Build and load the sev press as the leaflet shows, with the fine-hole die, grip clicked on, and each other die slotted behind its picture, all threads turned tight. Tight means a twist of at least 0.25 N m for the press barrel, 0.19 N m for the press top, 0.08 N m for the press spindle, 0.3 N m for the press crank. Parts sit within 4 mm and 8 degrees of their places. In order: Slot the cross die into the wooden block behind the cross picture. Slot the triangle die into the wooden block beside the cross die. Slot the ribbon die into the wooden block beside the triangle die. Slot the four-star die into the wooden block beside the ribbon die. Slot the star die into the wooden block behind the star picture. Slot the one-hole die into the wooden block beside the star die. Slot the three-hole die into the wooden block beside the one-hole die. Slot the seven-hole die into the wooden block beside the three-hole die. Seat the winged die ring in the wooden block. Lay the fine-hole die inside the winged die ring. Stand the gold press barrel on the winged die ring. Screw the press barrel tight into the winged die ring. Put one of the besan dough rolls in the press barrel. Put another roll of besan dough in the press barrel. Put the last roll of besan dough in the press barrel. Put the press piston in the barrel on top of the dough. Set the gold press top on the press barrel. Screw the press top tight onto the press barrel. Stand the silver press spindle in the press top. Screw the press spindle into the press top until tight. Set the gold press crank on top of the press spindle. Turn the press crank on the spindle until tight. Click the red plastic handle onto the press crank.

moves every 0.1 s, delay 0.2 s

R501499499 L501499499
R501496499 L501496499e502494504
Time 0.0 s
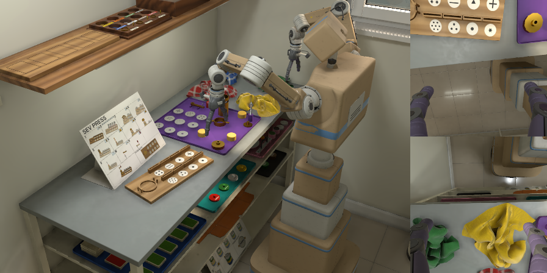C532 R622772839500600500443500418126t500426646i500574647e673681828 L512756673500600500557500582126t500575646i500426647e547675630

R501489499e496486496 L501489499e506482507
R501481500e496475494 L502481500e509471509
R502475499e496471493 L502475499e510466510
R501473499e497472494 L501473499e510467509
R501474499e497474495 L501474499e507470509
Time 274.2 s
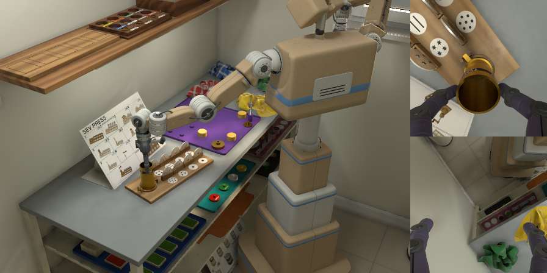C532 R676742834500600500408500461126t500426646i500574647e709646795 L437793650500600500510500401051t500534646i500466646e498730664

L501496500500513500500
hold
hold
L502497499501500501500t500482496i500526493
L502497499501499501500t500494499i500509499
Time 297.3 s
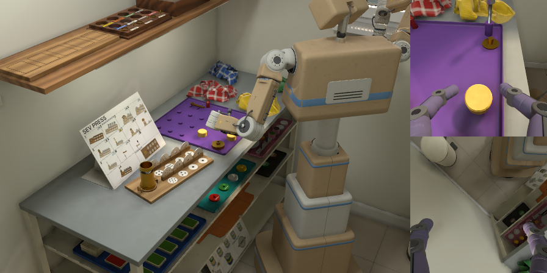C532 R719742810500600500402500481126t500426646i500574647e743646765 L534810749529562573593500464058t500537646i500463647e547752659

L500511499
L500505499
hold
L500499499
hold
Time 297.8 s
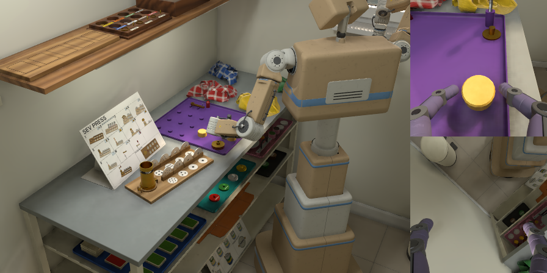C532 R719742810500600500402500481126t500426646i500574647e743646765 L533816749529561574593500464058t500537646i500463647e546753661

Lt500495500i500505500
hold
Lt500495500i500505500
Lt500495500i500505500
Lt500495500i500505500
Lt500498500i500506500
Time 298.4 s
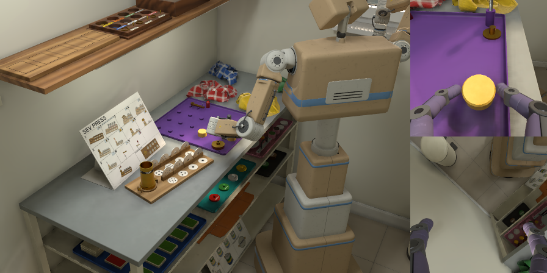C532 R719742810500600500402500481126t500426646i500574647e743646765 L533816749529562573593500464045t500531646i500469647e546753661

Lt500497499i500505499
Lt500494498i500509497
hold
Lt500493499i500509498
hold
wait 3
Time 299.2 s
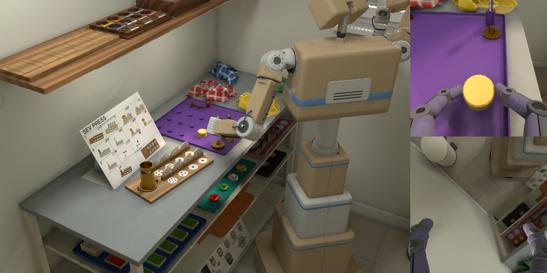C532 R719742810500600500402500481126t500426646i500574647e743646765 L533816749529562573593500464039t500528646i500472646e546753661

L501484499
L499471498500498500500
L492470490497489502500t500496499i500506499
L482474479495479503500
L471478468495475503500
L463481461496475503500
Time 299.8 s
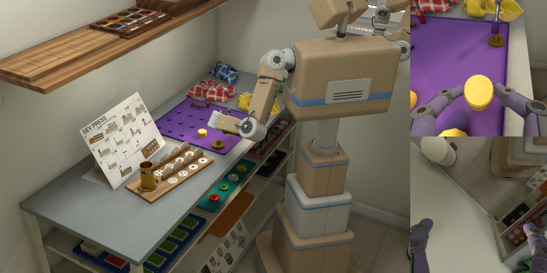C532 R719742810500600500402500481126t500426646i500574647e743646765 L529805745515565574598501479039t500528646i500473646e553750653

L459484459497477502500
L458486457497479501500
L458487456498479501500e511490487
L459487456499480502500
L459487455499480501500
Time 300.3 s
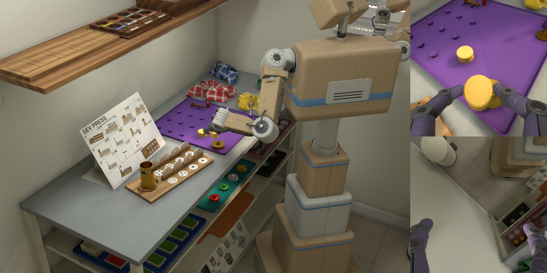C532 R719742810500600500402500481126t500426646i500574647e743646765 L506797724482570569598504521038t500528646i500473646e561743642

L459487456500480501500
L460486456500480501500
L460485455500480501500
L460485454501480501500e499501502
L461485455501481502500e496504504
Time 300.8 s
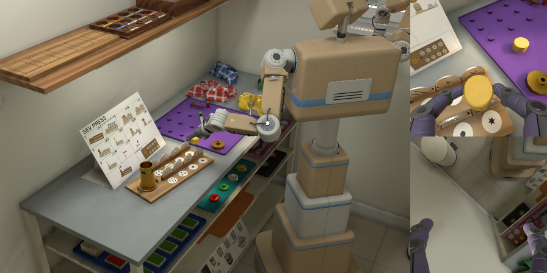C532 R719742810500600500402500481126t500426646i500574647e743646765 L484790699458570557584505555038t500528646i500473646e562738638

L462485455501481501500
L462484456501482501500
L461484454502482502500e486495499
L461485453502482502500e484500504
L461486454502482502500e482499505
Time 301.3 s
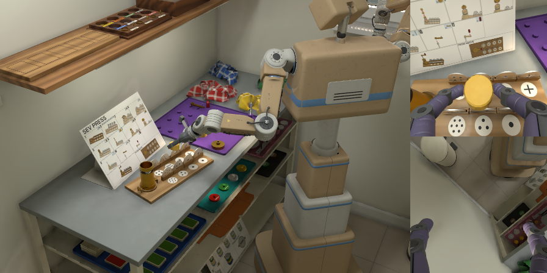C532 R719742810500600500402500481126t500426646i500574647e743646765 L462782675440568542561504579038t500528646i500473646e557737638

L462488455502481502500
L463492457503479503500
L467497462503479503500
L479506475502483503500
L493514490501489502500
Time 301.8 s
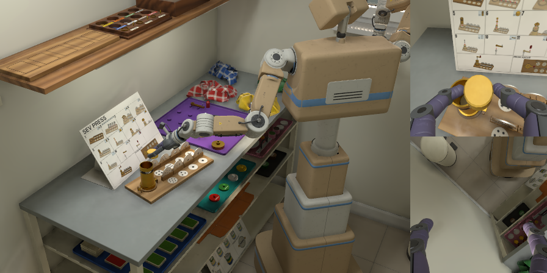C532 R719742810500600500402500481126t500426646i500574647e743646765 L441778651426563522529500596038t500528646i500473646e547735640

L499511498
hold
hold
hold
L502499500500500501500
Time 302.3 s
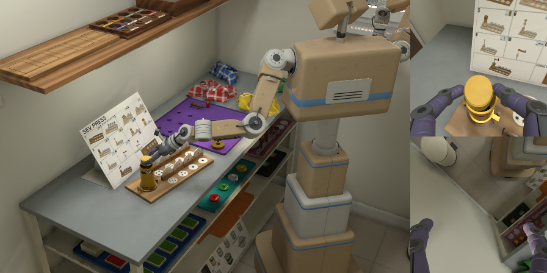C532 R719742810500600500402500481126t500426646i500574647e743646765 L439782649423562516520500598038t500528646i500473646e547739643

hold
L500500500
L499502501
L499504501
L499505501501500501500
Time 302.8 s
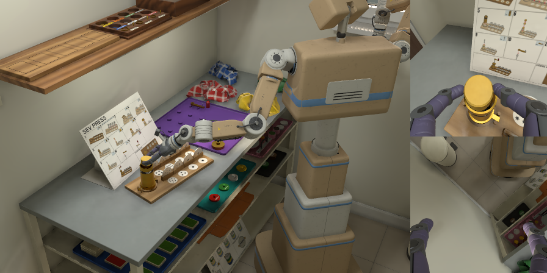C532 R719742810500600500402500481126t500426646i500574647e743646765 L438783649423561516520500598038t500528646i500473646e547739643

L500505501
L501506500
L501505499
L501505499
L501503499
